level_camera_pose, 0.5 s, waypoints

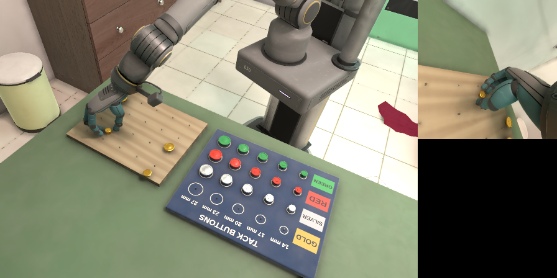R -186 526 474, -3 100 -1, -95 -3 -31, 21, tips 13 22 105, 20 56 106, 5 56 105. Base. Camera 553, 6 75 65, 100 -7 0
R454632369497600499405497469021t500500500i500500500m500500500 B500500500

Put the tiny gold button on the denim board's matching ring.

R454632368497600499405497469010t500505500i500492499m500496500
